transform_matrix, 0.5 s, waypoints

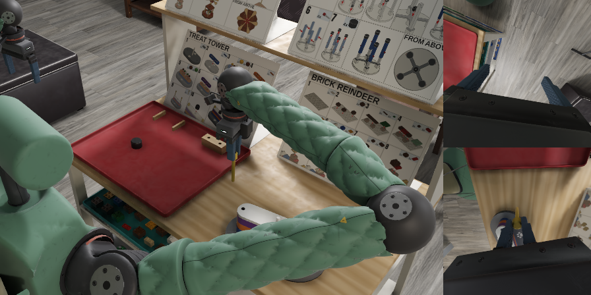R 536 -230 208, 1 0 -100, 100 3 1, 18. L 516 551 227, 0 0 -100, 0 100 0, 110. Camera -339 -710 989, 68 40 -61, 52 -86 1
right matrix: -0.034 0.999 0.010 0.536 0.999 0.034 0.001 -0.230 0.001 0.010 -1.000 0.208; gripper: 0.018
left matrix: -1.000 0.000 -0.002 0.516 0.000 1.000 0.000 0.551 0.002 0.000 -1.000 0.227; gripper: 0.110

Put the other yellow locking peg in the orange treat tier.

right matrix: -0.033 0.999 0.003 0.463 0.999 0.033 -0.004 -0.302 -0.004 0.003 -1.000 0.213; gripper: 0.009
left matrix: -1.000 0.000 -0.002 0.516 0.000 1.000 0.002 0.551 0.002 0.002 -1.000 0.227
